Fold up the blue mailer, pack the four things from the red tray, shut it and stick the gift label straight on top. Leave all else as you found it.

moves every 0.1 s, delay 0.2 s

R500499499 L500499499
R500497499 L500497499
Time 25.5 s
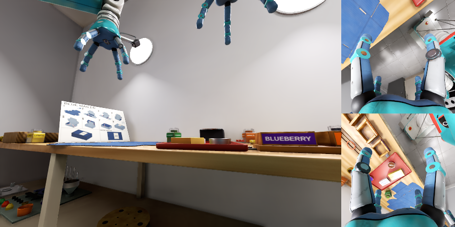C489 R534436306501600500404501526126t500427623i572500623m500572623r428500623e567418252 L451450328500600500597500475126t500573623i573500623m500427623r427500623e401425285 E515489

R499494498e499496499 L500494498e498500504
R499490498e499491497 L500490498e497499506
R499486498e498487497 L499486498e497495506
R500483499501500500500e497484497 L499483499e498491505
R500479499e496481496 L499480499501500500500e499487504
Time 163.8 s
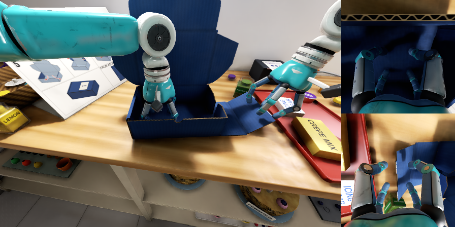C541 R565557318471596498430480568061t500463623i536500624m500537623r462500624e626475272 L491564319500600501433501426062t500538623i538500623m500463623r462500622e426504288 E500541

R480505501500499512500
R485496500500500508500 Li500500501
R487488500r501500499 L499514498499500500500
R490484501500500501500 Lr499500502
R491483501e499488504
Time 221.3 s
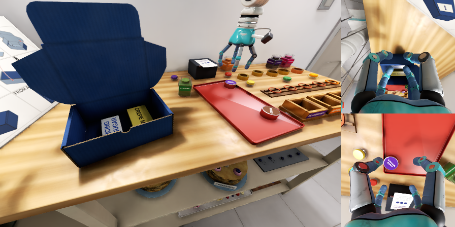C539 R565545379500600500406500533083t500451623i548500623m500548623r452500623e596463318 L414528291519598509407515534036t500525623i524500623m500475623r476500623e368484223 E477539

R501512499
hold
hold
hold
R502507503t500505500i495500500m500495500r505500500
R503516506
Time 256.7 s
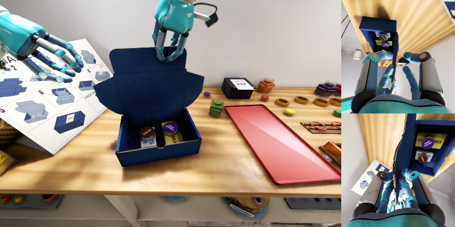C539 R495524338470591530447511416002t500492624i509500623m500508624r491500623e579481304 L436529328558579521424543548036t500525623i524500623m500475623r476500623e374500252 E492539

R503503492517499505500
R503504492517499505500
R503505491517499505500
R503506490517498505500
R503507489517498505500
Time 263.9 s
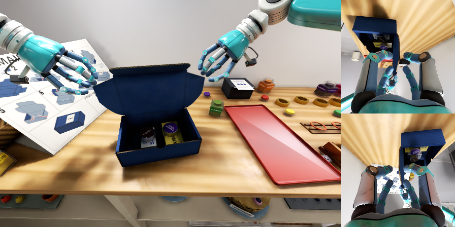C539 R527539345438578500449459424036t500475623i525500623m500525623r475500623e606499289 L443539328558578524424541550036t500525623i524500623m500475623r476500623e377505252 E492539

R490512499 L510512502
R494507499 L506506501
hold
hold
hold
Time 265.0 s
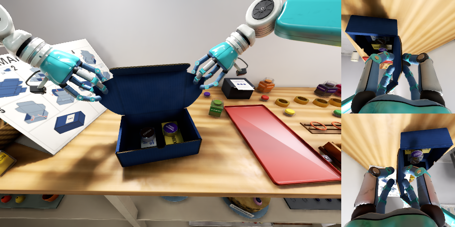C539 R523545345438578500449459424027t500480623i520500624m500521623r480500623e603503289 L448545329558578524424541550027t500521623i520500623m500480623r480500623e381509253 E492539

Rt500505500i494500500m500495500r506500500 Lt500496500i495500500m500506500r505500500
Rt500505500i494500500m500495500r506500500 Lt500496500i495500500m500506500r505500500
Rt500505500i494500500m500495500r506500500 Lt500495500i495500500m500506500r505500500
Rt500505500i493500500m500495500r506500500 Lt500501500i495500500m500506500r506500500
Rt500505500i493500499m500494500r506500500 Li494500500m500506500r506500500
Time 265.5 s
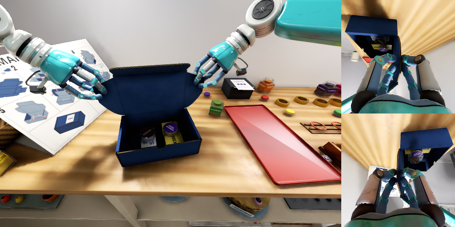C539 R523545345438578500449459424013t500488623i512500624m500514623r487500624e603503289 L448545329558578524424541550014t500515623i513500623m500488624r486500624e381509253 E492539

Rt500500499i498500499m500499500r506500500 Li494500500m500507499r501500499
Rm500500499r507500499 Li494500500m500502499
Rt500505497i491500495m500493496r506500496 Lt500499500i496500499m500504498r504500498
Rt500509496i486500493m500488494r509500494 Lt500495498i493500496m500509495r510500496
Rt500512495i481500490m500484492r513500491 Lt500492496i489500492m500514492r515500493
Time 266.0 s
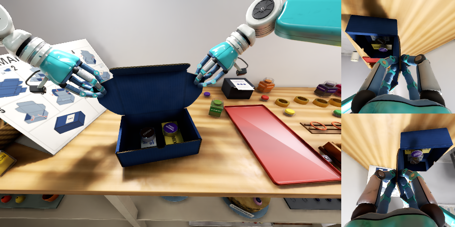C539 R523545345438578500449459424010t500489623i510500625m500512624r492500625e603503289 L448545329558578524424541550011t500517623i508500625m500492625r488500624e381509253 E492539

Lt500491496i486500491m500516490r517500491
Rt500510495i484500491 Li487500491
Lt500495498r516500491
Lm500515491
Lt500499499i491500495m500511494r512500494
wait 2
R501498495500505500500 L501499495501494500500t500498499r512499494
R501498492500511500500 L502499492501488500500r512499494
R501498489501515500500 L504499489500485500500t500497499m500512493r513499493
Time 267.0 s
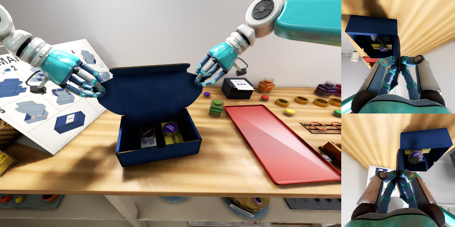C539 R523545344438578500449459424005t500492623i508500624m500510623r493500623e603503289 L448545329558578524424541550006t500513621i507500623m500493624r490500624e381509253 E492539

R500498489501517501500 L504500489500483500500i490500494m500513493r513499493
R499498489500518501500 L505500490500482499500r513499493
R498498489499518501500 L506499490500482499500t500495498i488500493m500514492r514499492
R496499489500517501500 L507499492500482499500t500494497i487500492m500515491r516499491
R495499490500517501500 L508500493501482499500r516499491
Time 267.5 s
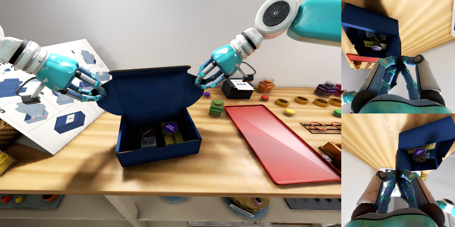C539 R523545340440578517431459440005t500491623i508500624m500510623r493500623e610504284 L449545326549578540413541527006t500513622i506500623m500493624r491500624e378512247 E492539

R494499490500518502500 L509500493502482499500r515499491
R493500489501518502500 L509501493503482499500r515499491
R491501488503517502500i484499491m501488493r514499491 L510501493504483499500
R490502488504516502500 L510502493505483499500r515499492
R490502489504516503500 L511503494505483499500t500496498r516499491
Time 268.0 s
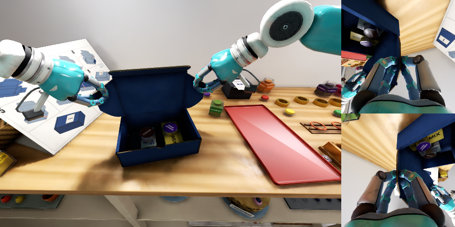C539 R521546336447576537416458466004t500491623i508500624m500509623r493500623e612509280 L452545322534576556409542498005t500512622i506500623m500493624r491500623e382520243 E492539

R489503489504517503500 L511504494506483498500r516499491
R489504489504517503500i484499491m501490495r515499491 L511506495506483498500r516498491
R488504490505516503500 L511507496506484498500r516498491
R488505491505515504500i484499491m501490495r516499491 L512508497507484498500r516498491
R487506491505515504500i484499490m501490495r516499490 L511509498508484498500r516498491
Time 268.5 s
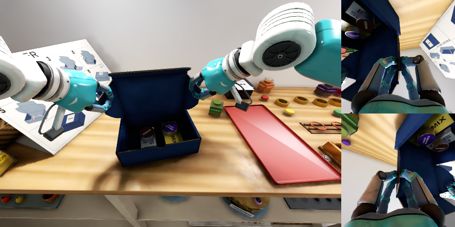C539 R518547331459570558411455491002t500492623i508500624m500508622r492500623e606521274 L456546320515568572415546474004t500511621i506500622m500494623r491500623e392531239 E492539

R486507491506514504500i484499490m501491495r516499490 L510511498508485498500r516498491
R485508491507514504500i484498490m501491495r517498490e476522485 L509513498510487498500t500498499r516498491
R485509491507513505500i484498491m501491495r517498490 L507515498512489498500r516498491
R485510491508511505500i484498491r517498490 L505518497513492499500r516498491
R486512490511509505500i484498490r518498489 L502519497514497501500i487499492r517498490
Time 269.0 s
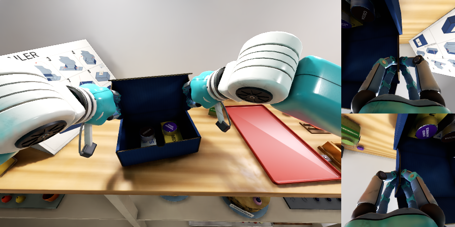C539 R514548328474559576416448512002t500493623i508500624m500508623r490500624e594534266 L460549318495554584428556460004t500511621i506500622m500494623r490500624e406541232 E492539

R488513490513506505500t500508496i483498490r518498490 L500520496515501503500i487499492r517498490
R491515490514502503500i483498490r518498490 L498521496515505506500i487499492r517498490e488500485
R494516491515498501500i483498490r518498490 L497520496514508508500i487499492r517498490
R497517492515495498500i483498489r518498489 L497517496511508507500t500499500i487499492r517497490
R498517492515493496500i483498489r518498489 L497516497507506506500i487499492r518497490
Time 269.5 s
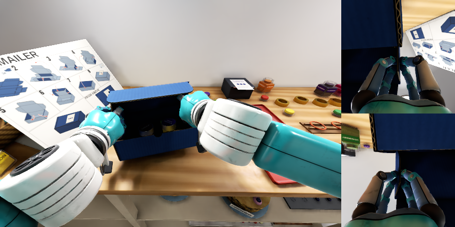C539 R511554324485539591424436514002t500493623i508500625m500508623r490500624e587542254 L461556315490527596428565474004t500511621i506500622m500494623r490500624e407545221 E492539

R499514495513493496500t500508495i483498489m500492496r518498489 L499511500503504504500i486499492r518497490
R500510496509493496500i483498489r518498489 Li486499491r518497490
R498507497504495497500i483498490r518498489 L500504502499501502500i486499491m500515491r518497490
Ri483498490r518498489 Li486499491r518497490
Ri483498490m500493496r518498489 Li486499491r518497490
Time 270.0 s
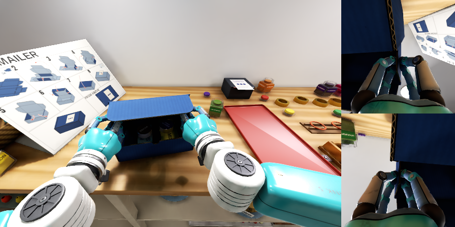C539 R512560321478515596422438492002t500493623i508500624m500508623r490500624e592543248 L460560312496514599423562488004t500511621i507500623m500494623r489500624e403544217 E492539

Ri483497490r518498489 Li486499491r518497490
Ri483497490m499493496r519497489 Li489499494m500512494r514498493
Ri483497490m499493497r519497489 Lt500499500i496500498m500504498r505499498
Ri483497490m499493497r519497489 Lt500501500i501500500m500499500r499500500
Ri483497490m499493497r519497489 Lt500502500i502500500m500498500r498500500
R497502499i483497490m499493497r519497489 Lt500504500i503500500m500497500r496500500
R497502499500499498500i483497490m499493497r519497489 Lt500505500i504500499m500496499r496500500
Ri483497490m499494497r519497489 Lt500505501i510500499m500491499r494500499
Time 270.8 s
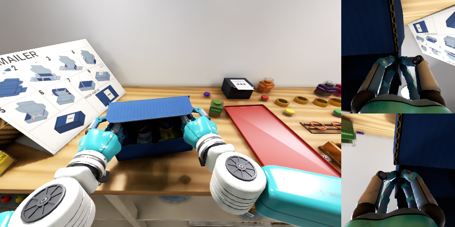C539 R512560320477514596422438490002t500493623i508500624m500508623r490500624e593543248 L460561312496514599422562488006t500512621i509500623m500492624r487500624e403544217 E492539

Ri483497489m499494496r519497488 Lt500503501
Ri483497489m499494496r519497488 Li506500500r495500499
Ri483497490m499494497r519497489 Lt500501501i502500501
Ri483497490m499494497r519497488 Lr498500500
Ri483497489m499494497r519497488
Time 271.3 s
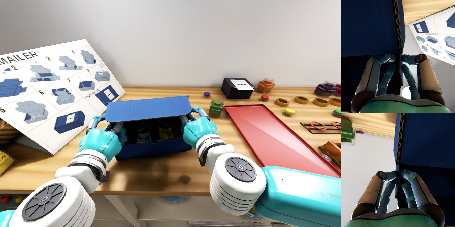C539 R512560320476514596422438490002t500493623i508500624m500508623r491500624e593543248 L460561313497514599422561489020t500517622i517500622m500484623r481500623e403544218 E492539

Ri483497489m498494497r519497488 Lt500498499i497500498m500504498r502500499
Ri483497489m498494497r519497488 Lt500495498i492500496m500509496r508500497
Ri483497490m498494497r519497488 Lt500493497i490500495m500511495r510500496
Ri483497490m498494497r519497488 Lm500509496r510500496
Ri483497489m498494497r519497488 Li496500498m500504498
Ri483497489m498494497r519497488 Lt500499500i499500500m500501500r506500498
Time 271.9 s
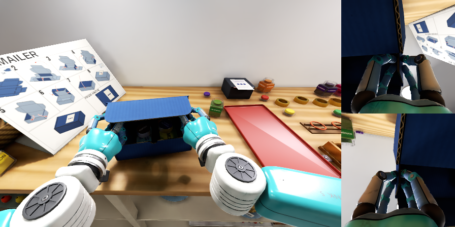C539 R511560320476514596422438490002t500493623i508500624m500508623r491500624e593543248 L460561313497514599422561489012t500514621i512500620m500489620r483500622e403544218 E492539

Ri483497489m498494497r519497488 L501499494t500501501i501500501m500498502r504500499
Ri483496489m498494497r519497488 L502498485t500508502i508500503m500490504r497500501
Ri483496489m498494497r519497488 L501496476t500515502i516500503m500482504r489500501
Ri483496489m498494497r519497488 L496495471t500516502i518500503m500481503r487500502
Rt499508496i483496490m498495498r519497489 L484493473498500501500r488500501
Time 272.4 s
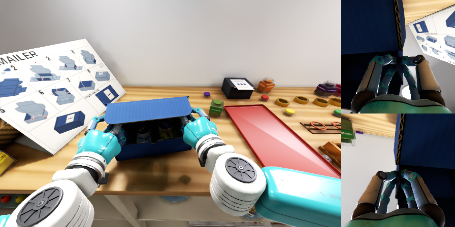C539 R511560320476514596422439490002t500492623i508500624m500508623r491500623e593543248 L460560310497514599422561489010t500514621i511500620m500490620r484500622e403544216 E492539

Ri483496490m498495498r519497489 L467491479496500503500r493500501e466485483
Rt499508496i483496490m498495498r519497489 L463487488492501505500r497500500
Rt499508496i483496489m498494497r519497488 L473484497487502507500m500498500
Rt499508496i483496489m498494497r518497488 L484482503485502508500r501500500
Ri483496489m498495497r518497488 L490482506484502508500
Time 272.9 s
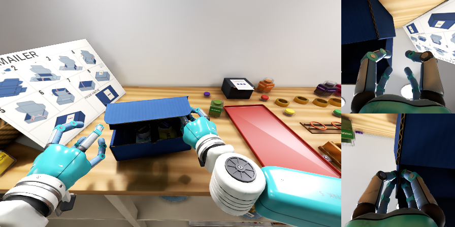C539 R511560320476514596422439489002t500492623i508500624m500508623r491500624e593543248 L449557298497521598419557485044t500529623i529500623m500472623r470500623e390539207 E492539

Ri483496489m498495497r518498488 L492483507484502508500
Ri483496489m498495497r518498488 L492484507484502509500
Rt499508496i483496490m498495498r518498489 L493484507484503509500
Rt499508496i483496490m498495498r518498489 L494484508484504509500
Rt499508496i483496490m498495498r518498489 L495485510484505508500
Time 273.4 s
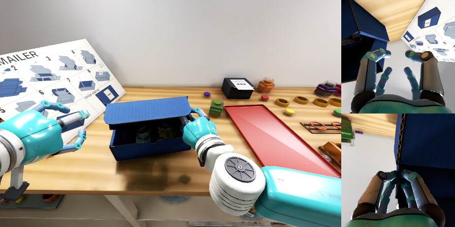C539 R511560320476514596422439489002t500493623i508500624m500508623r491500623e593543248 L443548301495548588411537474045t500529623i529500623m500471623r471500623e383532219 E492539

Rt499508496i483496490m498495498r518498489 L496486511484506508500
Ri483496489m498495497r518498488 L497487513485507508500
Rt499508495i483495489m498495497r518498488 L499488515486509507500
Rt499508495i483495489m498495497r518498488 L500489516487511507500
Rt499508496i483495490m498495498r518498489 L501490517487512506500
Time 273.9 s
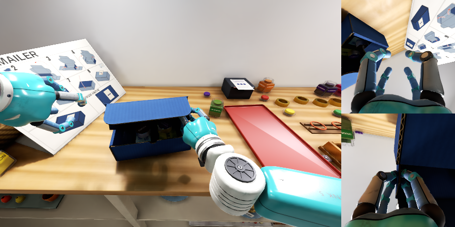C539 R511560320476514596422439489002t500493623i508500624m500508623r491500623e593543248 L440541306493570571404514476045t500529623i529500623m500471623r471500623e381523237 E492539

Rt499508496i483495490m498495498r518498489 L501491517487512506500
Rt499508496i483495490m498495498r518498489 L502491518487512506500
Rt499508496i483495490m498495498r518498489 L503491518488512505500
Rt499508496i483495490m498495498r518498489 L503491518488512505500
Rt499508496i483495490m498495498r518498489 L504492518488513506500
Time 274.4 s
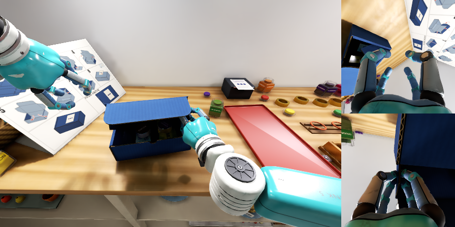C539 R511560320476514596422439489002t500493623i508500624m500508623r491500623e593543248 L440536315497585553400498496045t500529623i529500623m500471623r471500623e382512252 E492539

Rt499508496i483495490m498495498r518498489 L507493519488513506500
Rt499508496i483495490m498495498r518498489 L511495521489513506500
Rt499508496i483495490m498495498r518498489 L517498522490514506500
Rt499508496i483495490m498495498r518497489 L526502524492515505500
Rt499508496i483495490m498495498r518497489 L537508526495516504500
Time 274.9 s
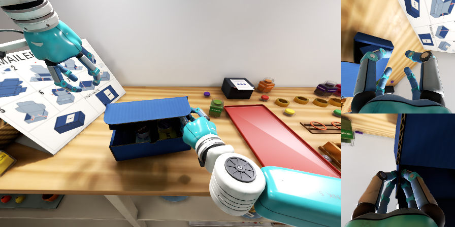C539 R511561320476514596422439489002t500493623i508500624m500508623r491500623e593543248 L444533326497594533403489521045t500529623i529500623m500471623r471500623e389501266 E492539

Rt499508495i483495490m498495497r518497489 L543512527498516504500
Rt499508495i483495490m498495497r518497489 L544513527499515504500
Rt499508495i483495490m498495497r518497489 L538510523499513503500
Rt499508496i483495490m498495498r518497489 L528507516499510502500
Rt499508496i483495490m498495498r518497489 L516504509500506501500
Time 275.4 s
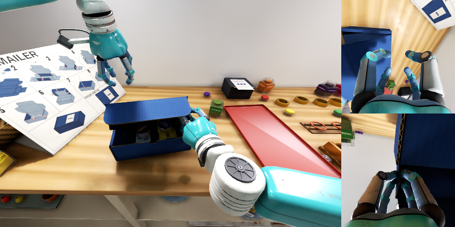C539 R511560320476514596422439489002t500493623i508500624m500508623r491500623e593543248 L464538340497597525415484550045t500529623i529500623m500471623r471500623e411496279 E492539

Rt499508496i483495490m498495498r518497489 L506501504
Rt499508496i483495490m498495498r518497489 L501500500
Rt499508496i483495490m498495498r518497489
Rt499508496i483495490m498495498r518497489
Rt499508496i483495490m498495497r518497489
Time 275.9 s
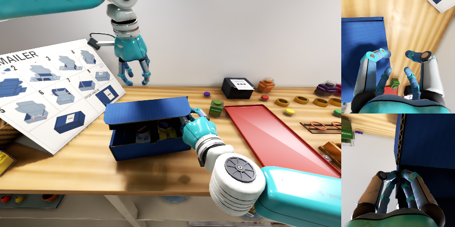C539 R511561320476514596422439489002t500493623i508500624m500508623r491500623e593543248 L472541345497597524420483558045t500529623i529500623m500471623r471500623e422494281 E492539

Rt499508496i483495490m498495497r518497489
Rt499508495i483495490m498495497r518497489 L499499500
Rt499508496i483495490m498495498r518497489
Rt499508496i483495490m498495498r518497489
Rt499508496i483495490m498495498r518497489
Rt499508496i483495490m498495498r518497489
Rt499508495i483495490m498495497r518497489 L500500499
Rt499508495i483495490m498495497r518497489 L502507496500499500500
Rt499508495i483495490m498495497r518497489 L504515491
Rt499508496i483495490m498495498r518497489 L505520488500498501500
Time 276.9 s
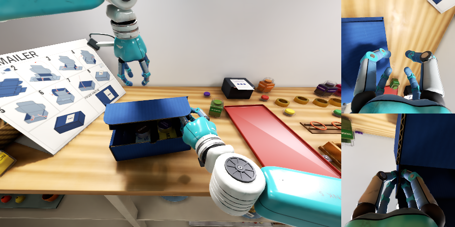C539 R511561320476514596422439489002t500493623i508500624m500508623r491500623e593543248 L472541345497597524420483558045t500529623i529500623m500471623r471500623e421494281 E492539

Rt499508496i483495490m498495498r518497489 L506521487500498501500
Rt499508496i483495490m498495498r518497489 L505519487500498500500
Rt499508496i483495490m498495498r518497489 L504516488
Rt499508496i483495490m498495498r518497489 L502513489
Rt499508496i483495490m498495498r518497489 L502509490
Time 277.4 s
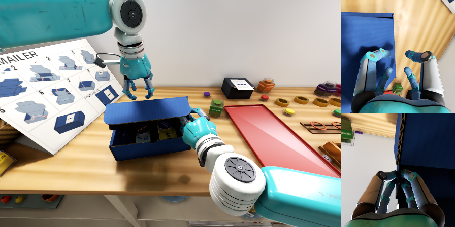C539 R511561320476514596422439489002t500493623i508500624m500508623r491500623e593543248 L474551339495597524419482555045t500529623i529500623m500471623r471500623e422500279 E492539

Rt499508495i483495490m498495497r518497489 L501504494
Rt499508495i483495490m498495497r518497489 L500502496499500500500
Rt499508495i483495489m498495497r518497489
Rt499508496i483495490m498495498r518497489
Rt499506497i487497493m499496498r514498492
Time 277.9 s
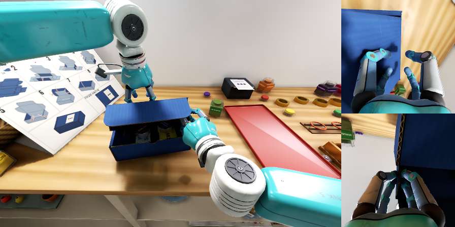C539 R511561319476514596422439490002t500493623i508500624m500508623r491500623e593543248 L475555336496597524418483555044t500529623i528500623m500472623r471500623e421503277 E492539

Rt500502499i495499498m500499500r505499498 Li502500501
Rt500499500i501500500m500501500r499500500 Lm500498501
Rt500498500i502500500m500502500r498500500
Rt500497500i503500500m500504500r496500500 Li502500500m500497501
Rt500496500i504500500m500505500r495500500
Rt500491500i510500499m500509500r491500500 Lm500497500
Rt500493500i510500498m500506500r491500500 Li503500500
Ri506500499r494500500
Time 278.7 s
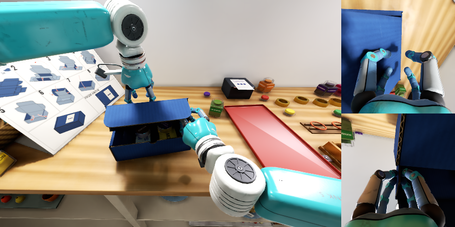C539 R511561320476514596421439489009t500489623i511500625m500511623r488500623e593543248 L475555336496597524418483555044t500529623i528500623m500472623r471500623e421503277 E492539

Ri502500500r498500500
Rr501500500
Ri499500500
Lm500496501
Li504500501
hold
R501498498t500496500i504500500m500505500r496500500
R502497490500499500500t500487500i512500500m500513500r488500500e505499498
R502496480500498500500t500480500i520500500m500521500r479500500e509500493
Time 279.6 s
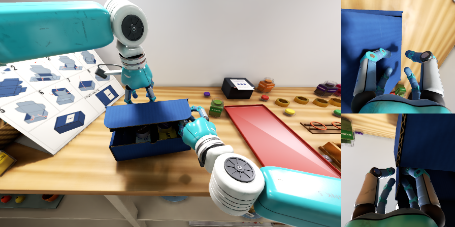C539 R511561320476515596421440490022t500482623i518500623m500517623r482500623e593543248 L475556336496597524418483555045t500529623i529500623m500471623r471500623e421504277 E492539

R504495474500497500500t500483500i518500500e512500488
R509495474e516499486
R525492481499499500500m500506500e527492487
R538489489497500500500e537485490 L500501499
R533483497492502500500 L500505499
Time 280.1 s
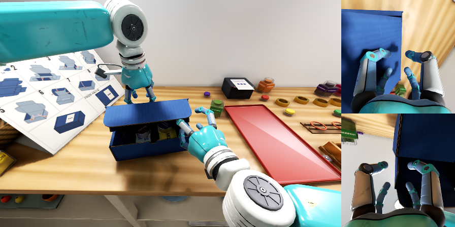C539 R513560310473515595421440487061t500462623i537500623m500537623r463500623e598543243 L475555336496597524418483555045t500529623i529500623m500471623r471500623e421503277 E492539

R519476501487504500500 L500510500
R506475502485504499500 L499513501
R501476502484504499500 L499513501
R500477502485504499500 L500513500
R499477502485504499500 L499513500
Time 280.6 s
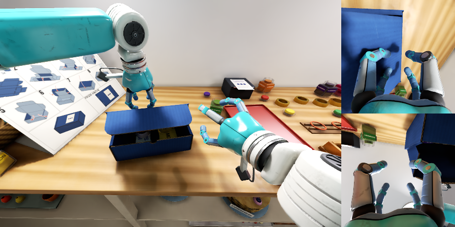C539 R527551308477532592421439501064t500461623i539500623m500539623r461500623e610537243 L475558336496597524418483555045t500529623i529500623m500471623r471500623e422504277 E492539

R497477503485504499500e480500526 L499513501
R494478503485504499500 L498511503m500496501
R487480503486503499500 L498502507
R479481503488503499500 L497495512
R470485503490503499500 L496496518502500500500i502500501
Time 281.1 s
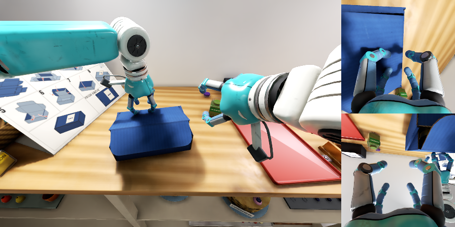C539 R526539309484557581421444524064t500461623i539500623m500539623r461500623e600537256 L475563337496597523418483555045t500529623i529500623m500471623r471500623e423506277 E492539

R462489501493502500500 L496501520i498500500m500501500
R457493500497501500500 L496504520502500501500m500503500
R455497500 L497505519502500501500
R457499499500500500500 L498508514502500500500
R460499499 L499511508
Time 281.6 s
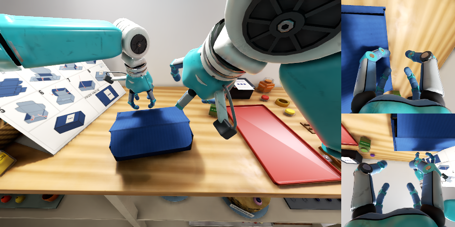C539 R509533310487569571421449536064t500461623i539500623m500539623r461500623e574537267 L473564346495597525418482555047t500529623i531500624m500469624r471500623e429503278 E492539

R468498499 L499512502
R478498500 L500510499
R489499500 L501506498
hold
hold
